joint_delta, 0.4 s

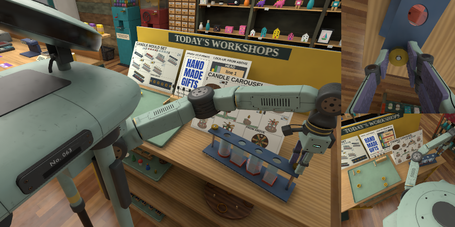R joints 39 106 80 56 82 107 164, 461 -589 146, 0 0 -100, 99 16 0, 27. Torso joints 620. Base. Camera -120 -442 652, 72 40 -56, 48 -88 -2

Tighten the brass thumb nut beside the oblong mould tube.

R500499498500502501554514
